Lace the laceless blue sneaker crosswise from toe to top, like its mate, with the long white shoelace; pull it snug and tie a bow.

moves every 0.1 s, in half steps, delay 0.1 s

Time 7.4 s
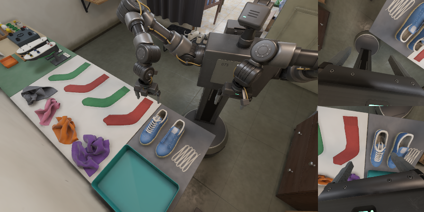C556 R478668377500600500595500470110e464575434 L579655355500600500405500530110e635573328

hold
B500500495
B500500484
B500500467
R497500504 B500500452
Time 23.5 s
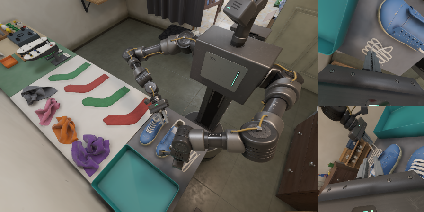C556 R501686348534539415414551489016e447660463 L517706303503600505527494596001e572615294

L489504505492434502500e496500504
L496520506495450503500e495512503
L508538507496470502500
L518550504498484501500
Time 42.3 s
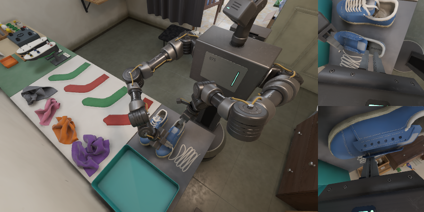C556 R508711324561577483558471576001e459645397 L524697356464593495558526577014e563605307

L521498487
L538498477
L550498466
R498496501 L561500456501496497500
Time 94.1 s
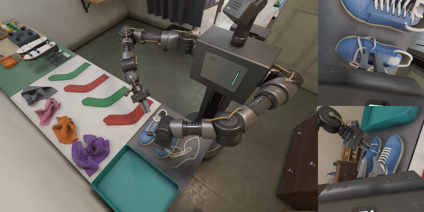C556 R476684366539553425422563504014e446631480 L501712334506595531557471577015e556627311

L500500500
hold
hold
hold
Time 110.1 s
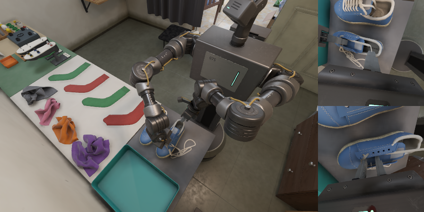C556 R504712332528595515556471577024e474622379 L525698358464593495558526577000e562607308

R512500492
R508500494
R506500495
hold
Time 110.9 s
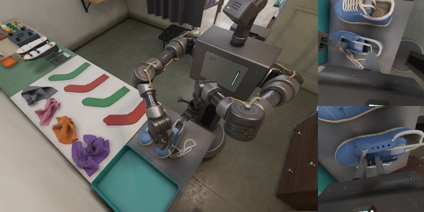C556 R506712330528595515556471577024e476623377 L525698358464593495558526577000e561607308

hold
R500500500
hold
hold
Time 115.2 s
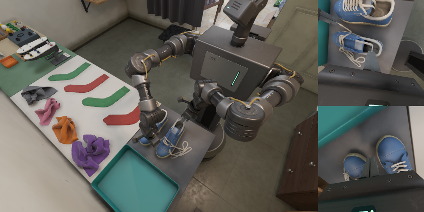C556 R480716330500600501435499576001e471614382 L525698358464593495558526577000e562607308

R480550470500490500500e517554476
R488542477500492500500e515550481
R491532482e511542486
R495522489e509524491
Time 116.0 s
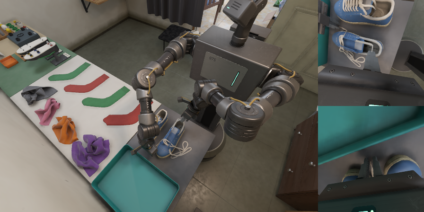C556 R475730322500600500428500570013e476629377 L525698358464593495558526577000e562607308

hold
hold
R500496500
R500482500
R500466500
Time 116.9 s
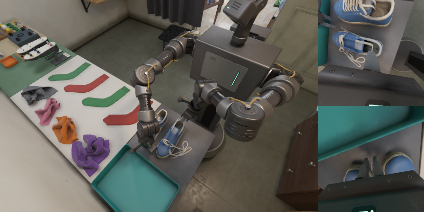C556 R475723322500600500428500570013e475624378 L525698358464593495558526577000e562607308

hold
hold
hold
R504492498500506500500
R509480496500514500500
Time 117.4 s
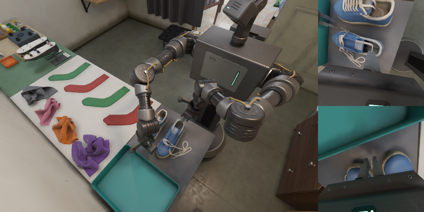C556 R475721322500600500428500570013e474623378 L525698358464593495558526577000e562607308

R515464490500524500500
R522452487500534500500
R530444485500544500500
R538442483502552499520
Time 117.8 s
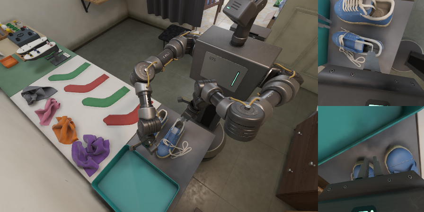C556 R478715321500600500439500579013e475620377 L525698358464593495558526577000e562607308

R545452482502558499500
R552466479500560500500
R557482480500560500500e530492479
R563490482500562500500e533492477
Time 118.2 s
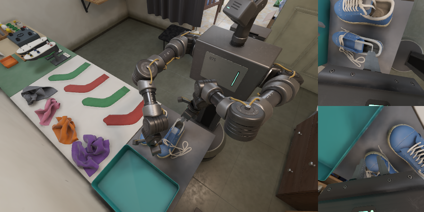C556 R486706317500600500472500596033e479617375 L525698358464593495558526577000e562607308

R564498486500564500500e532490479
R564504490500564500500e530498480
R564512493500562500500e525508483
R564518497500560500500e525510483
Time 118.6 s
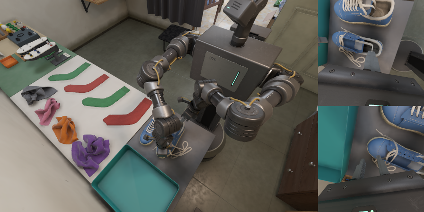C556 R498705314500600500514500599033e485615371 L525698358464593495558526577000e562607308

R557522503500556500500e520514486
R549520504500548500500e514518488
R536516504500536500500e506516495
R524512504500524500500
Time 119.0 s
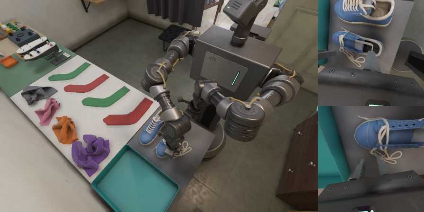C556 R509709314500600500549500587033e489618368 L525697358464593495558526577000e561607308

R513508503500512500500
hold
hold
hold
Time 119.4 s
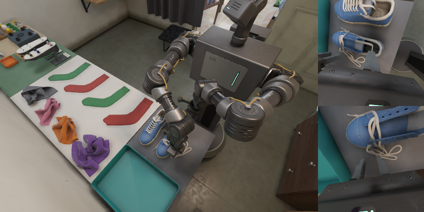C556 R513710315500600500559500581033e490620367 L525697358464593495558526577000e562607308

R498508501
R496520502
R495536503
R493544504
R495546503
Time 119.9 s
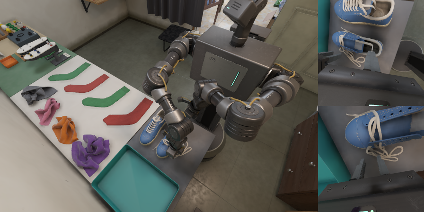C556 R512714315500600500559500581033e490622367 L525698358464593495558526577000e562607308

R495542503
R497538504
R499536503
R499528503
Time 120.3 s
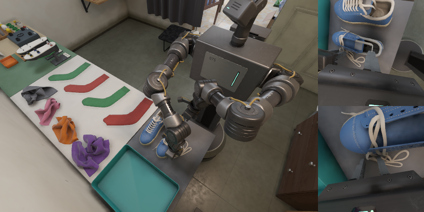C556 R511722316500600500559500581033e490628367 L525698358464593495558526577000e562607308

R498522501500500500466
hold
R500504500
hold
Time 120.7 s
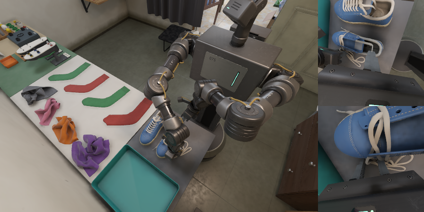C556 R511727316500600500559500581030e490632367 L525698358464593495558526577000e562607308

hold
hold
hold
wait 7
R495498494
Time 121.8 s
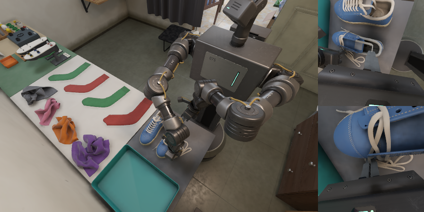C556 R511727316500600500559500581002e490632367 L525698358464593495558526577000e562607308

R487496487
R478494478
R470492472
R466488472
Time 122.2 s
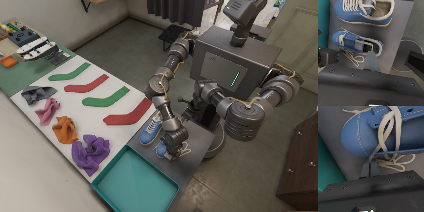C556 R508726313500600500559500581002e491631366 L525698358464593495558526577000e562607308

R466482477
R467474483
R470468488
R475462495
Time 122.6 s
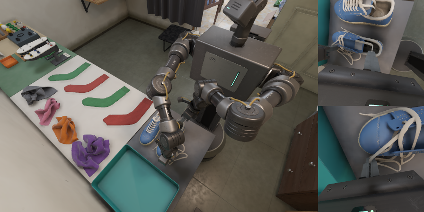C556 R501722309500600500558500581002e493630365 L525698358464593495558526577000e562607308

R482460500
R490464503
R493472504
hold
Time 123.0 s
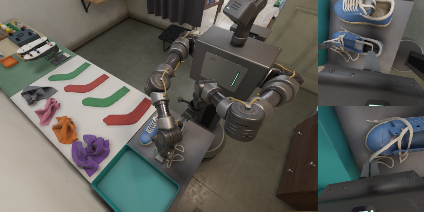C556 R498715308500600500559500581002e492625366 L525698358464593495558526577000e562607308

R498494501
hold
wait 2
R502492504
R504486507
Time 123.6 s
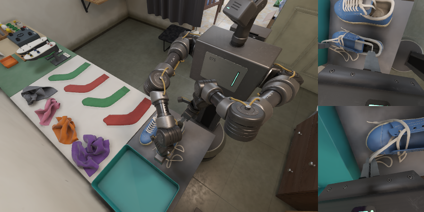C556 R498714309500600500559500581002e491624366 L525698358464593495558526577000e562607308

R504474513
R508468521
R511458526502502499500e476460519
R516456532504500496500e482450518
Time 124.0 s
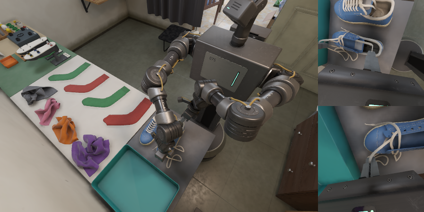C556 R499709311500600500559500581002e488621368 L525698358464593495558526577000e562607308

R524458535508500494500e491450513
R531466540512500492500e496466509
R539476538515500490500e505476502
R545486540520500486500e511478499
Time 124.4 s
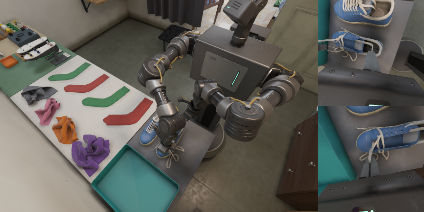C556 R504701319504600505559494581002e486612371 L525698358464593495558526577000e562607308

R548498538522500482500
R549508536524500481500
R548522530523500484500
R547532523521500485500
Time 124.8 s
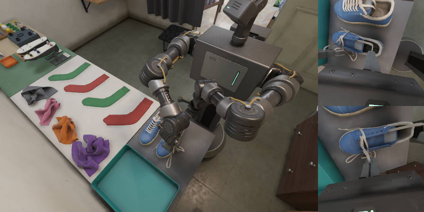C556 R513701326515597520557476579002e488611370 L525698358464593495558526577000e562607308

R541542515516500487500
R535548512512500492500
R524554508507500496500
R516556505
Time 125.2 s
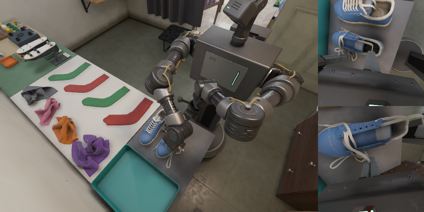C556 R521710329521593530555463575002e494619365 L525698358464593495558526577000e562607308

R508552503
R504546503
R501534502
R498522501
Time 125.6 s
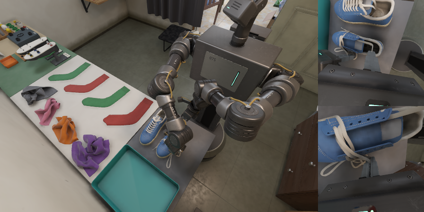C556 R522720330522593531555462575002e496626364 L525698358464593495558526577000e562607308

R498512501
hold
hold
hold
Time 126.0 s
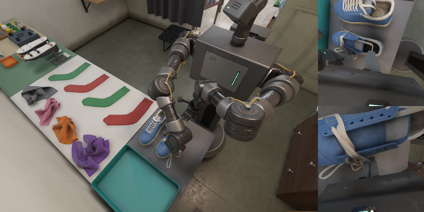C556 R522722330522593530555463575002e496629364 L525698358464593495558526577000e562607308

R500500500500500500512
hold
hold
hold
hold
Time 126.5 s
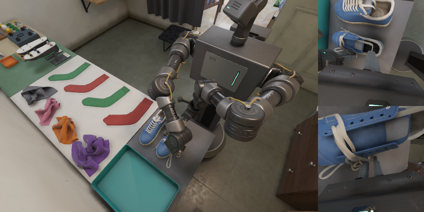C556 R522722330522593530555463575014e496629364 L525698358464593495558526577000e562607308

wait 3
R500496500
R498490496
R496480493
R496472488
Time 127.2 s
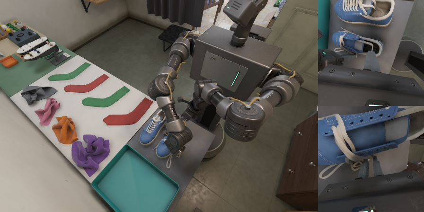C556 R522721329522593530555463575014e496628364 L525698358464593495558526577000e562607308

R495462485498498501500
R489456479495496503500
R479452472488490504500
R470452468482482509500
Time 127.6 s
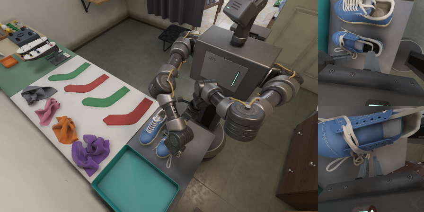C556 R521714326521593529554464576014e498623363 L525698358464593495558526577000e562607308

R458452465473472513500
R450456462468464516500e477438521
R440464465465456515500e467440528
R435474472470450513500
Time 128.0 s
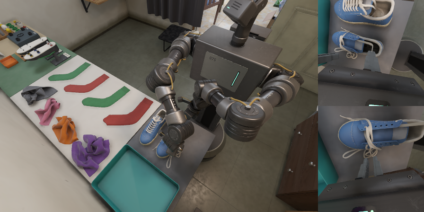C556 R513705320510598516542481589014e495613366 L525698358464593495558526577000e562607308

R428484485478444509500
R427494496485440505500
R425506506492436502500 L500496496
R426512513497436499500e464502522 L499492489497502499500
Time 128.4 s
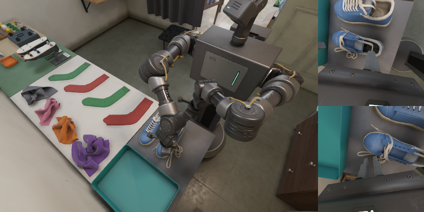C556 R500702316500600502507498600014e488606371 L525698358464593495558526577000e562607308

R429520515500436500500e465516520 L499484476495508498500
R435530517500438500500e462530519 L498476461490512498500
R443544515500442500500e465542515 L497462441485518496500
R451554513500446500500e471548510 L496450424480522496500
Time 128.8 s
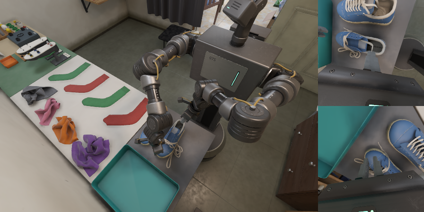C556 R486705319500600500465500594014e482608375 L525695354465593494561528574000e564605305

R461558515500452500500e477550507 L496442415478526496500
R469556513500458500500e479546508 L498436411477528494500e560434477
R477548512498468501500e483542506 L503428411475530490500e564416488
R484534508498476501500e489532505 L505424417474530488500e561418496
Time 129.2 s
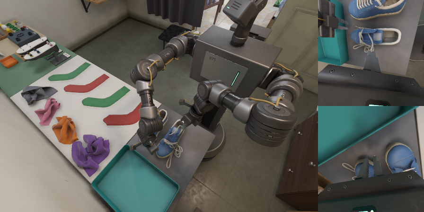C556 R477716321500600501437500577014e477617377 L525684338466593486573535558000e574595300

R489520505500486500500 L510416421473532487500e558428500
R495508503500494500500 L512410425472532485500e556430505
L517406427472532485500e557414525
L521404429470528486500e558414531
